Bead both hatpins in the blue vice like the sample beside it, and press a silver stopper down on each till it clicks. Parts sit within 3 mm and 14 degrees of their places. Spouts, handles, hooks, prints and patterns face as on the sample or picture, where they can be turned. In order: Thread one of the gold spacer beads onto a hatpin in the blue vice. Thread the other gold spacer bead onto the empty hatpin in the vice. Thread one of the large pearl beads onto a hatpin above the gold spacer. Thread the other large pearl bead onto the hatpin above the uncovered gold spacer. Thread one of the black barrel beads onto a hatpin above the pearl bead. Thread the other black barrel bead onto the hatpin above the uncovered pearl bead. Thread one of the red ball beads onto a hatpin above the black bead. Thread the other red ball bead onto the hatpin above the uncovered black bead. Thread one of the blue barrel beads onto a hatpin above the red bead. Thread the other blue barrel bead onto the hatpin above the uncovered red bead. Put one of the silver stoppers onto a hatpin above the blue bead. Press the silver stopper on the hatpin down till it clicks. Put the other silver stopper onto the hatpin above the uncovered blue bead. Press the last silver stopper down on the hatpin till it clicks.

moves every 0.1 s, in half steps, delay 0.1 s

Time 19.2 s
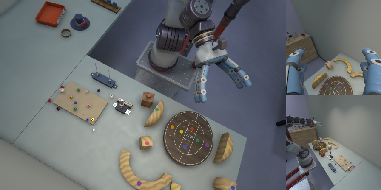C565 R574618310534530411406509467126t518426647i518574647m482574647r482426647e562584458

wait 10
B495500500
B483500500
B468500500
B455501500
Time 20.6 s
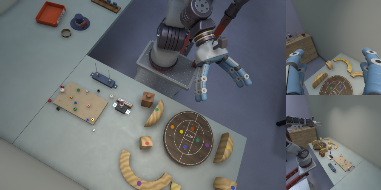C565 R575618312534530411406509467126t518426647i518574647m482574647r482426647e564584461

B447501499
B445500499
B449500500
B458500500
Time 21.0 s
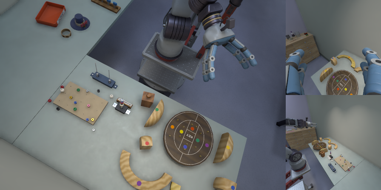C565 R584617331534530411406509467126t518426647i518574647m482574647r482426647e574584480

B472500500
B488500500
hold
hold
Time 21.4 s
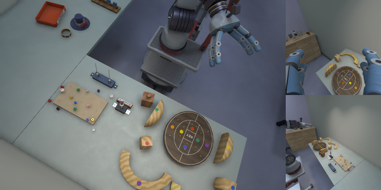C565 R591617343534530411406509467126t518426647i518574647m482574647r482426647e580584492

hold
hold
hold
R484500497503506499500t500503500i500497500m500497500r500503500
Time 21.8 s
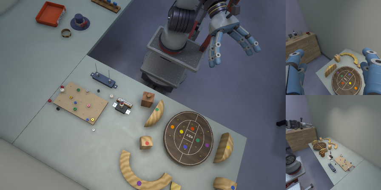C565 R590618343534530411406509467126t518426647i518574647m482574647r482426647e579584491

R466500494508514497500t500507500i500494500m500494500r500506500
R444498489512522497500t500509500i500491500m500491500r500509500
R428498486515528496500t500510500i500490500m500490500r500510500
R419500485518532495500t500509500i500489500m500489500r500511500
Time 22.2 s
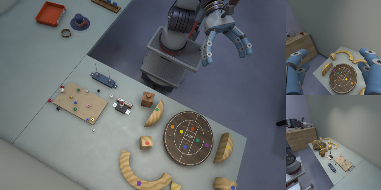C565 R581617341524535409403513480115t518434647i518566647m482566647r482434647e582584491

R417500486519532495500t500507500i500489500m500489500r500511500
R415500485518532495500t500505500i500489500m500489500r500511500
R415500485518534495500t500505500i500489500m500489500r500511500
R415500485519534495500t500506500i500489499m500489499r500511499
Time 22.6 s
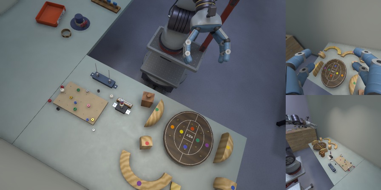C565 R562618338504546411402519505093t518444647i518552647m482552647r482448647e585582485

R415500485519534495500t500507499i500489494m500489494r500511494
R414500487518534495500t500508500i500489490m500489490r500511490
R414500487518534495500t500509498i500490486m500490486r500510486
R414500487518534493500t500509495i500490489m500490489r500510489
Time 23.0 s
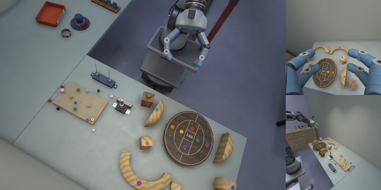C565 R543618335486558420407520531069t518452647i518537640m482537640r482463640e585578475

R415500485518534495500t500509491i500490493m500490493r500510493
R416500488519532495500t500509488i500490497m500490497r500510497
R416500488519532495500t500509489i500490499m500490499r500510499
R416500488518534495500t500509493i500495500m500495500r500505500
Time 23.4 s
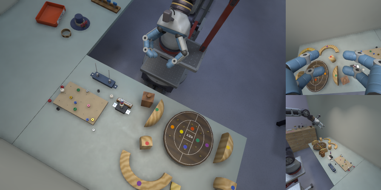C565 R524618333471570435419518555044t518465636i518525631m482525631r482474631e582575462

R416500488518534495500t500508497i500495500m500495500r500505500
R416500488518532495500t500507499
R416500488519532495500t500506500i500497500m500497500r500503500
R416500488519532495500t500506500
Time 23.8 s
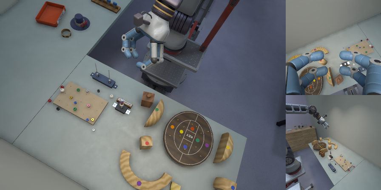C565 R505618331461579453436513576029t518475631i518520630m482520630r482480630e575573446

R418500489517532496500t500505500
R418500489517532496500t500502499i500496499m500496499r500504499
R422500488517530496500t500507496i500487494m500487494r500513494
R437502490515524496500t500500499i500499500m500499500r500501500
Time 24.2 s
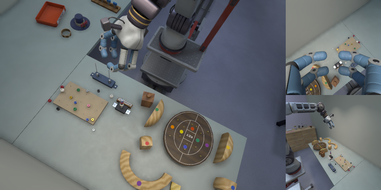C565 R487618329455586474456504590021t518480630i518517630m482517630r482483630e565575428

R457500494510518498500t500500501i500504501m500504501r500496501
R477500499504510500500i500507503m500507503r500493503
hold
hold
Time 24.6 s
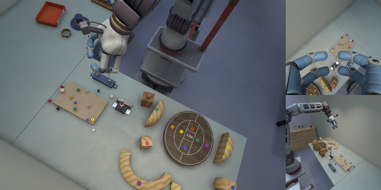C565 R479618329455588485467499594020t518481630i518518630m482518630r482482630e557578417

hold
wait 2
R501504498
R499510497e499510497
R499518497e499520497
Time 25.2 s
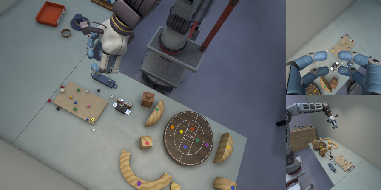C565 R479619329455588485467499594021t518481630i518518630m482518630r482482630e557578417

R498526499e499526497
R500532500e501530498
R500540500e501536498
R500546500e501540498
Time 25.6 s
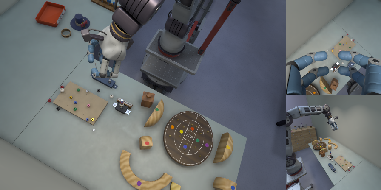C565 R479626328455588485467499594021t518481630i518518630m482518630r482482630e557583417

R500550500e500540500
R500552500e502538501
R500544500e500538500
R500540500e501538498
